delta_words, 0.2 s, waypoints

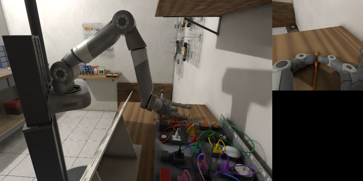R 222 464 908, 57 51 65, 80 -17 -57, 4, tips 0 -17 158, 30 120 161, 0 10 160, -30 120 161. Base. Camera 1336, 0 34 94, 100 0 0

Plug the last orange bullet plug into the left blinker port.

R up 12 tipnear 1 tipright 1 close 4t500514492i500488508m500479486r500488508 B500500500
